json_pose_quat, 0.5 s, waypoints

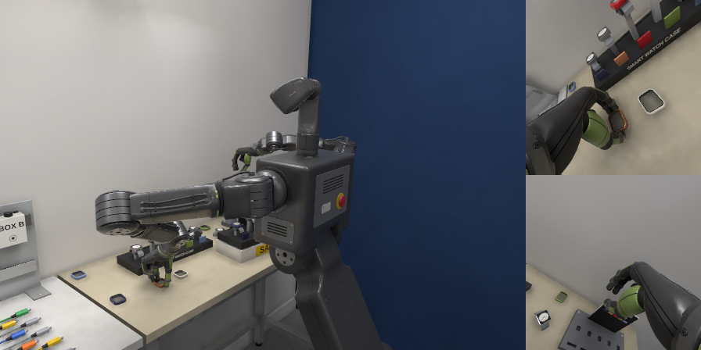R 538 -311 287, 37 0 -93, 93 0 37, 16, tips 15 31 125, 24 62 125, 6 62 125, -10 40 66, -22 39 59. L 422 211 15, 0 0 -100, -100 3 0, 41, tips 15 -18 124, 24 -74 125, 6 -74 125, -10 -41 61, -21 -40 55. Base. Camera -532 947 657, 58 -78 -23, -80 -60 3
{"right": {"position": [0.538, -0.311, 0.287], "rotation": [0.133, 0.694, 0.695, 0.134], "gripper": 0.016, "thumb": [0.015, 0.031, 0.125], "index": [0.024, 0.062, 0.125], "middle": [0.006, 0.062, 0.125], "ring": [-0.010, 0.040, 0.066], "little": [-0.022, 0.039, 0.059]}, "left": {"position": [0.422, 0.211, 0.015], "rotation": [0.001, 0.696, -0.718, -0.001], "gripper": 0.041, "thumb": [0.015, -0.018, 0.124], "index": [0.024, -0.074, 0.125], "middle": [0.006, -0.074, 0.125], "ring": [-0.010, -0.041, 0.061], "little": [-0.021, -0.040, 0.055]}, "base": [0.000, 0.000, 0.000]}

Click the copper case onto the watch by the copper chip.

{"right": {"position": [0.538, -0.310, 0.287], "little": [-0.021, 0.039, 0.060]}, "left": {"position": [0.423, 0.211, 0.038], "gripper": 0.026, "thumb": [0.016, -0.032, 0.122], "index": [0.023, -0.067, 0.124], "middle": [0.006, -0.067, 0.123], "ring": [-0.010, -0.041, 0.058], "little": [-0.021, -0.040, 0.053]}}
